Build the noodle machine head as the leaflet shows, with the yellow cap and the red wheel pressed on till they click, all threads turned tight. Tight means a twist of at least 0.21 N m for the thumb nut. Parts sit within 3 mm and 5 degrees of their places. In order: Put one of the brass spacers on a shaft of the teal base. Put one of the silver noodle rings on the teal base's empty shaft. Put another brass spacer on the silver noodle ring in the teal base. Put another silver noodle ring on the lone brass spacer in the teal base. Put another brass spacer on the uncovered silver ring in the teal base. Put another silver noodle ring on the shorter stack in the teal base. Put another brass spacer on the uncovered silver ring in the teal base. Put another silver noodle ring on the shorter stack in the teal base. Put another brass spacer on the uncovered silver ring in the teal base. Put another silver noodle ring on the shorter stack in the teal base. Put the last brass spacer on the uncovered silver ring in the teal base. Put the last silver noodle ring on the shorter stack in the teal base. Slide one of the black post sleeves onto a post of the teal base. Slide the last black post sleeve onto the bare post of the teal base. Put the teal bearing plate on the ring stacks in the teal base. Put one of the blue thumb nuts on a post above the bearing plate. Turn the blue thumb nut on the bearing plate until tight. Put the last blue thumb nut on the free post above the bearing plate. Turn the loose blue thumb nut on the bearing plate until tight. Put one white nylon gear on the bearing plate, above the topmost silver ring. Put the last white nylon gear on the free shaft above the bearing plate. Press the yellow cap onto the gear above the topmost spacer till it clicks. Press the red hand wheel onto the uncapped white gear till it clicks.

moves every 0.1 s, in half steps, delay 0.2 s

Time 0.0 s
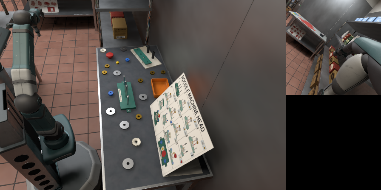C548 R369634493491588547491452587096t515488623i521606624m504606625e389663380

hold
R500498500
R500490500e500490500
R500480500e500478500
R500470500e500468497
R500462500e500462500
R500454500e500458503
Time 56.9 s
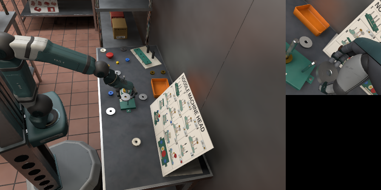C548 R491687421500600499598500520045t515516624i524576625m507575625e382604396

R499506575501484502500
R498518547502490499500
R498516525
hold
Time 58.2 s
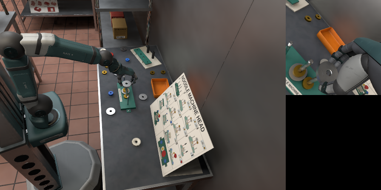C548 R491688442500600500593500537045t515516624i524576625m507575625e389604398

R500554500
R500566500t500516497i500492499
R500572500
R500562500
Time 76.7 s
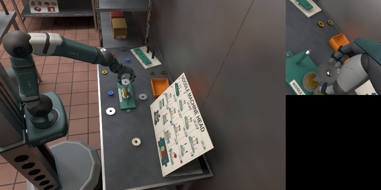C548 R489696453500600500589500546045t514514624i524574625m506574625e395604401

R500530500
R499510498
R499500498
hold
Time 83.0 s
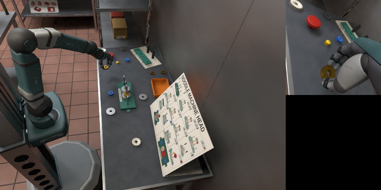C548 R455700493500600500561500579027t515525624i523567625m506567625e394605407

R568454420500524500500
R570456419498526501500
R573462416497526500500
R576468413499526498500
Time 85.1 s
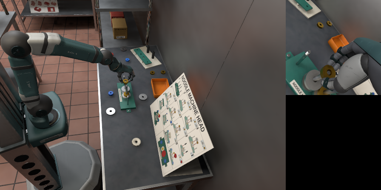C548 R489693453500600500589500545027t515525624i524567625m507567625e393604400

R500550500
R500528500
R500508500
hold
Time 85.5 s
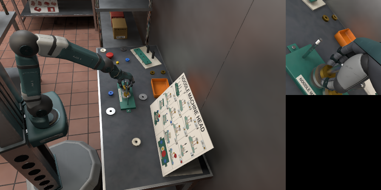C548 R489705453500600500589500545027t515525624i524567625m507567625e398605403

hold
R500500500t501512497i500494498m499495498
Rt500504499i500498499m500498499
Rt500499500i500501500m500501500
Rt500497500i499503500m500503500
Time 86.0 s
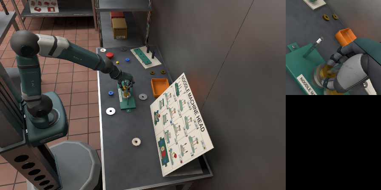C548 R489706453500600500589500545027t515525624i524567625m506567625e399605403

Rt500495500i500505500m500505500
Rt500495500i500505500m500506500
Rt500497500m500504500
hold
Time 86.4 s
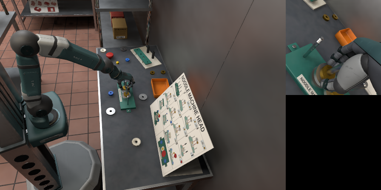C548 R489706453500600500589500545033t515522624i524571625m506570625e399605403

R500496500
R500472500
R500442500
R500416500
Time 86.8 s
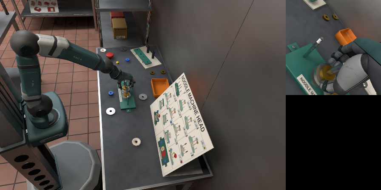C548 R489705453500600500589500545040t515519624i524574625m506574625e399605403

R504404499t500494500i500506500m500506500
R517420496500502500500t500488500i500513500m500513500
R536448490500506500500t500489500
R561484485498510501500
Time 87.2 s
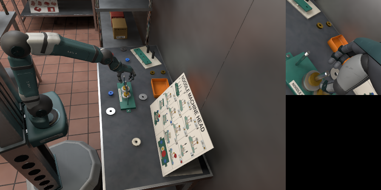C548 R489689453500600500589500545042t515518624i524575625m506575625e392604399

R575516480500512500500t500497500
R577550479500510500500
R572574480500510500500
R565592481500508500500
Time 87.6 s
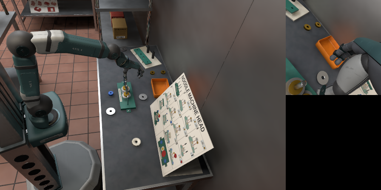C548 R501684450500600500592500539064t515507624i524587625m506587625e398605402

R552596484500506497500
R532584488
R515566493500502497500
R505538496
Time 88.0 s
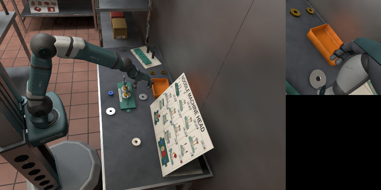C548 R515702447499600500594501534065t515507624i524587625m506587625e415609407

hold
hold
hold
R500514497
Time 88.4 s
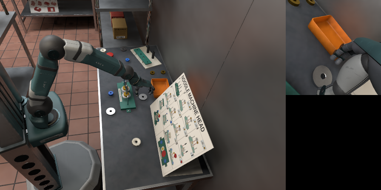C548 R517711446500600500594500533065t515507624i524587625m506587625e420612408

R500526497
R499530498
R499526498
R500516500
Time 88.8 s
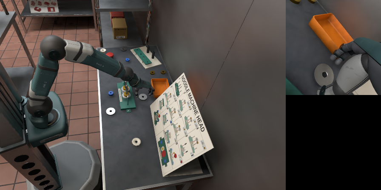C548 R517714446500600500594500533065t515507624i524587625m506587625e421612409

hold
hold
Rt500506500i500493500m500494500
Rt500512500i500487500m500488500
Rt500512500i500487500m500488500
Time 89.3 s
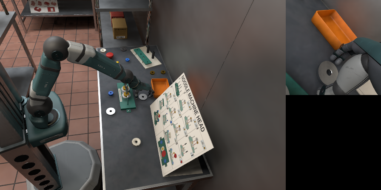C548 R517718446500600500594500533065t515507624i524587625m506587625e423613409

Rt500511500i500495500m500495500
Rt500498500i500502500m500496500
Rt501504500i499498500m500498500
Rt501510499i499493500m500495499
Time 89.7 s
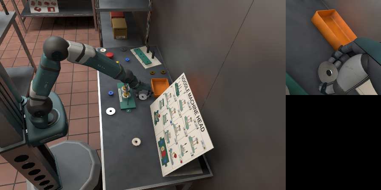C548 R516717446500600500594500533047t515515625i524577625m506576625e423613409

Rt501516497i499491499m500494498
hold
Rt501517497i500490498m500492498
hold
hold
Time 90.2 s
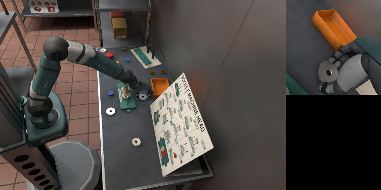C548 R517718446500600500594500533044t515516624i524575626m506575625e423613409

R500474500
R497442500
R487414498
R476402497
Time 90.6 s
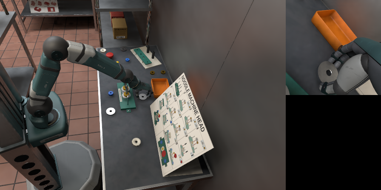C548 R517716446500600500594500533044t515516624i525575625m506574625e422613409

R461400494500498500500
R448404495
R441408493498496501500
R439414494
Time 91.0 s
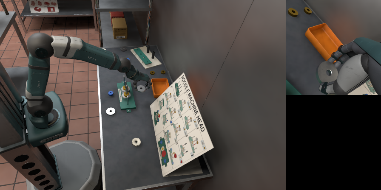C548 R511696445501600500594499534044t515516624i525575625m506574625e409607405

R441436496500498503500
R445462495501498502500
R456496495500498500500
R469524498498498501500
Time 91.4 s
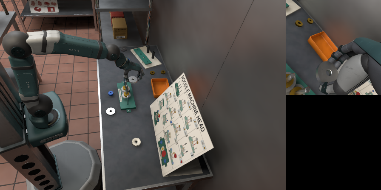C548 R498678443500600500593500536044t515516624i525575625m506574625e392604399

R484544500498498501500
R496550501
R500532500
R500510500
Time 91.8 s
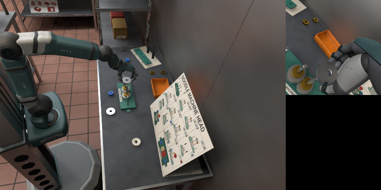C548 R491682442500600500593500537044t515516624i525575625m506574625e387604397

hold
Rt502517497i498491498
hold
R500506500
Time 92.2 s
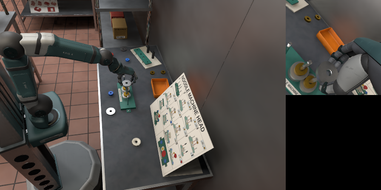C548 R491686442500600500593500537044t515516624i525575625m506574625e388604397

R500514500
R500520500
R500528500
R500548500
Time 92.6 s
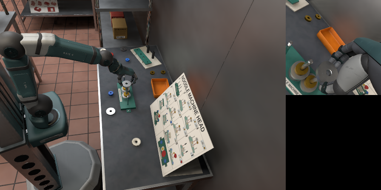C548 R491688442500600500593500537044t515516624i524575625m506574625e389604398

R500566500
R500564500
R500552500
R500530500
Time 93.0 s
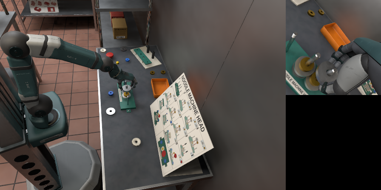C548 R491698442500600500593500537044t515515624i524575625m506574625e393604399

R500510500
hold
hold
Rt501513498i499493499m500494499
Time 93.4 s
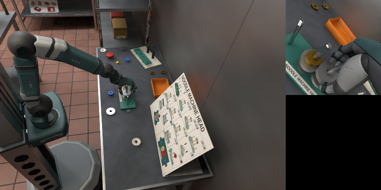C548 R491706442500600500593500537044t515515624i524575625m506574625e397605401

Rt500504500i500498500m500498500
Rt500499500i500501500m500501500
Rt500497500i500503500m500503500
Rt500496500i500505500m500505500
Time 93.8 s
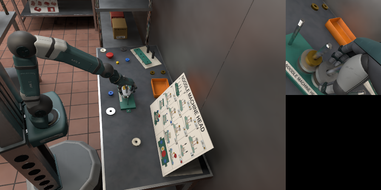C548 R491706442500600500593500537046t515514624i524575625m506575625e397605401

Rt500494500i500508500m500508500
Rt500497500i500506500
Ri500503500
R500496500
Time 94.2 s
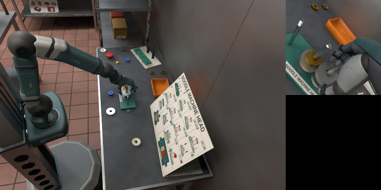C548 R491706442500600500593500537058t515509624i524582625m506581625e397605401

R500474500
R500446500
R500420500
R501408502t500495500i500506500m500506500
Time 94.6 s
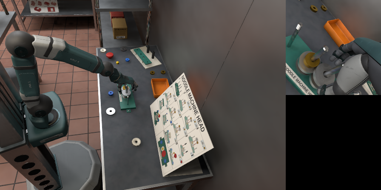C548 R491702442500600500593500537060t515509624i524584625m506584625e396605400

R509420511t500483500i500517500m500518500
R520442523500498500500t500481499i500517500m500520500
R539470543500494500500
R556488562500492500500i500505499
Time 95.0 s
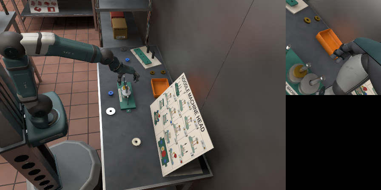C548 R493684444500600500593500538083t515498625i524596626m506596626e389604398

R564498574500490500500
R568500579500490500500
R569500580500492500500
R571502582502492499500
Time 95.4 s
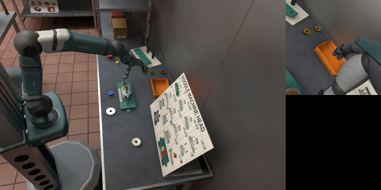C548 R505681458500600499590501544096t515489623i524604625m506605625e401606404

R571502582502492499500
R571500582502494499500
R571500582503494497500
R569502580503494497500
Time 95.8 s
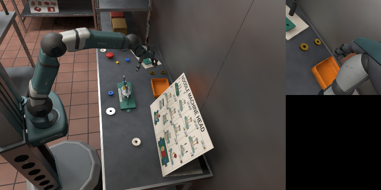C548 R520681475499600499587501549096t515489623i524604625m506605625e419612414

R571500582502494499500
R569502580502494499500
R560512570
R550524555503498497500
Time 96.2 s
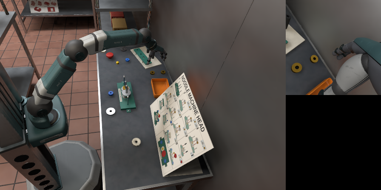C548 R536681493499600499585501553096t515489623i524604625m506605625e436626427

R534550537502498499500
R521576521
R512592511
R508596506
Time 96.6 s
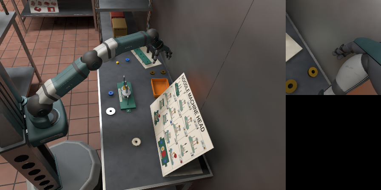C548 R545689503499600499584501554096t515489623i524604625m506605625e449646437

R507584505
R505564503
R501534502
R500510500
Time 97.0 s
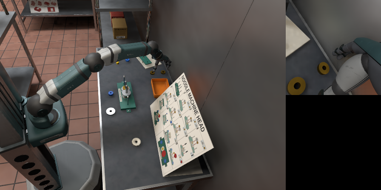C548 R547708505499600500584501554096t515489623i524604625m506605625e450650438

hold
hold
hold
R499512498
R497524497
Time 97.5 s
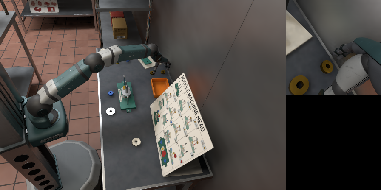C548 R547711505500600500584500554096t515489623i524604625m506605625e451651438

R499528498
R500526500
R500516500
hold
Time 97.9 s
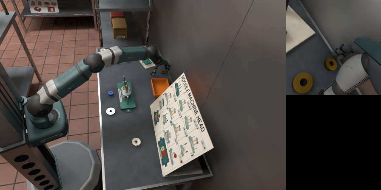C548 R547716505500600500584500554096t515489623i524604625m506605625e451651438

hold
Rt500515501i500486501m500488500
hold
Rt500513500i500489500m500488500
Rt500510500i500507500m500488500
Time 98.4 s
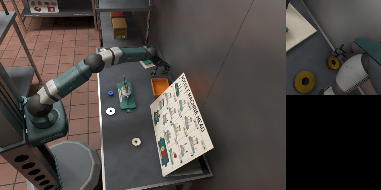C548 R547717505500600500584500554093t515493624i524600626m506602625e451652438

Rt500513500i500510500m500488500
Rt500512500m500488500
Rt500504500m500495500
Rt500502500i500501500m500495500
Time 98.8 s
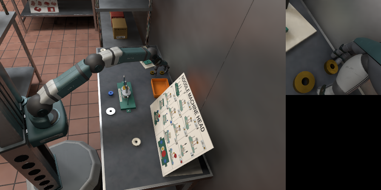C548 R547717505500600500584500554067t515510625i524599626m506585625e451652438

Rt500499500i499500500m500499500
Rt500505499i500497500m500497499
Rt501511498i500493501m500495498
Rt501514498i500492501m500493498
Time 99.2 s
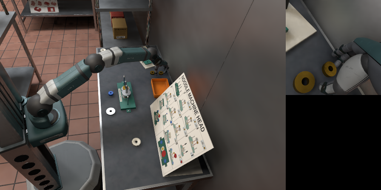C548 R547717505500600500584500554059t515516625i524601626m506578626e451652438

Rt501512498i500493501m500493499
Rt500508498i500494500m500494499
Rt500506499i500495500m500494500
Rt500506499i500496499m500494499
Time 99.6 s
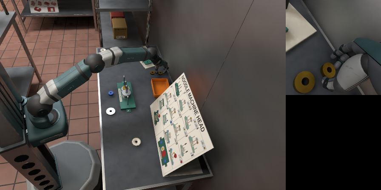C548 R547717505500600500584500554038t516529623i524592627m506572624e451652438

Rt500506499i500497499m500494499
R500502500t500507498i500497499m500493498
Rt500509498i500497499m500491498
Ri500497500
Rt500510498i500497500m500490498
hold
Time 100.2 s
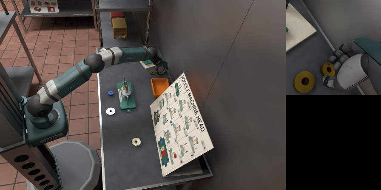C548 R547717504500600500584500554031t516531623i523583625m506570624e451652438

R500504500t500511498i500498500m499489498
Ri500498500
Rt500512497i500498500m500488497
R500504500t500513496i500497499m500488496
Rt500508498i500496500m500494499
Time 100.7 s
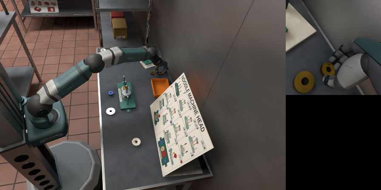C548 R547717504500600500584500554024t516534623i523580626m506566625e451652438

Rt500502500i500497500
Ri500497500
Rt501502500i500495499m500498500
Rt501503500m500498500
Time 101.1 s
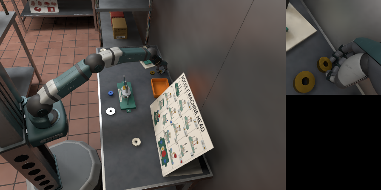C548 R547718504500600500584500554010t516543621i524579625m506556623e451652438

Rt501504499m500498500
Rt500500501i500498500m500500501
Rt500498501i500499500m500501501
Rt500499500
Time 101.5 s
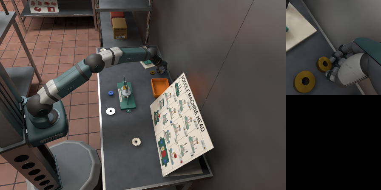C548 R547718504500600500584500554008t516543621i524577625m506554623e451652438

Rt500501499i500501500m500500499
Rt500499499i500503500m500502499
Rt500497500i500505500m500504500
Rt500484502i500511500m500517501
Rt500481502i500513500m500517502
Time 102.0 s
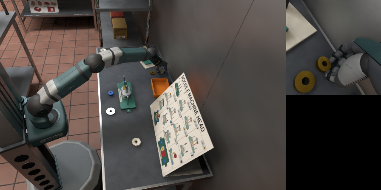C548 R547718504500600500584500554010t516542621i524578625m506555623e451652438

Rt500483502i500511500m500513502
Rt500490501i500503500m500506501
Rt500494501i500495501m500503501
Ri500494500m501503500
